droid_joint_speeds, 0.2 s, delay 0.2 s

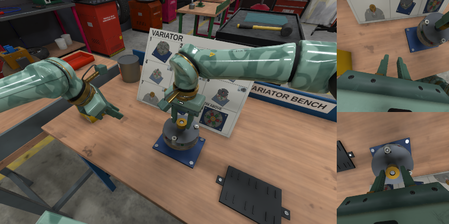R joints 104 1 -106 80 -103 91 -115, 445 49 139, -1 1 -100, 28 96 0, 42. L joints 48 74 -44 129 99 -81 -147, 420 270 158, 39 -32 -86, -64 -77 -1, 24. Torso joints 416. Base. Camera 120 19 519, 68 16 -72, 23 -97 0

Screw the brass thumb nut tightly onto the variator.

[-0.02, 0.01, 0.02, -0.02, -0.03, 0.02, 0.51, 0.74, 0.00, -0.01, 0.00, -0.01, 0.00, 0.00, 0.00, 0.78, 0.000, 0.000, 0.000, 0.00]
